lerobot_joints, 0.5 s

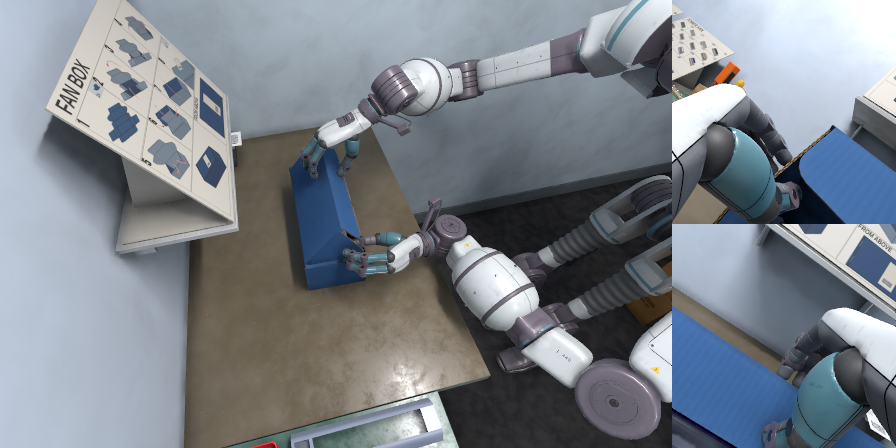R joints 63 43 -36 113 29 -70 37, 790 -201 217, 28 5 -96, 95 13 28, 53, tips 21 20 154, 30 94 154, 6 93 154. L joints 61 25 -74 102 -54 -87 163, 759 6 151, 94 -31 -10, -33 -89 -31, 21, tips 23 -37 152, 28 -81 154, 5 -77 154. Torso joints 475. Base. Camera 840 462 846, -6 -61 -79, -99 13 -3
{"right_j1.pos": 62.5, "right_j2.pos": 42.8, "right_j3.pos": -35.6, "right_j4.pos": 112.6, "right_j5.pos": 29.4, "right_j6.pos": -70.3, "right_j7.pos": 36.8, "right_grip.pos": 45, "right_thumb_x.pos": 21.4, "right_thumb_y.pos": 20.1, "right_thumb_z.pos": 153.6, "right_index_x.pos": 30.3, "right_index_y.pos": 93.6, "right_index_z.pos": 154.5, "right_middle_x.pos": 5.6, "right_middle_y.pos": 93.5, "right_middle_z.pos": 154.4, "left_j1.pos": 60.7, "left_j2.pos": 25.4, "left_j3.pos": -74.2, "left_j4.pos": 102.2, "left_j5.pos": -53.7, "left_j6.pos": -86.8, "left_j7.pos": 162.7, "left_grip.pos": 18, "left_thumb_x.pos": 23.4, "left_thumb_y.pos": -37.4, "left_thumb_z.pos": 152.3, "left_index_x.pos": 27.9, "left_index_y.pos": -80.8, "left_index_z.pos": 153.8, "left_middle_x.pos": 5.5, "left_middle_y.pos": -77.0, "left_middle_z.pos": 153.6, "t1.pos": 474.5, "forward.pos": 0.0, "left.pos": 0.0, "turn_left.pos": 0.0}

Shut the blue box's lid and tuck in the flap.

{"right_j1.pos": 62.5, "right_j2.pos": 42.8, "right_j3.pos": -35.6, "right_j4.pos": 112.6, "right_j5.pos": 29.4, "right_j6.pos": -70.2, "right_j7.pos": 36.8, "right_grip.pos": 44, "right_thumb_x.pos": 21.2, "right_thumb_y.pos": 21.7, "right_thumb_z.pos": 153.4, "right_index_x.pos": 30.3, "right_index_y.pos": 93.9, "right_index_z.pos": 154.4, "right_middle_x.pos": 5.6, "right_middle_y.pos": 93.7, "right_middle_z.pos": 154.3, "left_j1.pos": 60.7, "left_j2.pos": 25.4, "left_j3.pos": -74.2, "left_j4.pos": 102.1, "left_j5.pos": -53.7, "left_j6.pos": -86.8, "left_j7.pos": 162.8, "left_grip.pos": 18, "left_thumb_x.pos": 22.0, "left_thumb_y.pos": -37.0, "left_thumb_z.pos": 152.7, "left_index_x.pos": 29.9, "left_index_y.pos": -78.8, "left_index_z.pos": 154.8, "left_middle_x.pos": 5.5, "left_middle_y.pos": -78.1, "left_middle_z.pos": 153.9, "t1.pos": 474.4, "forward.pos": -0.1, "left.pos": 0.1, "turn_left.pos": 0.0}
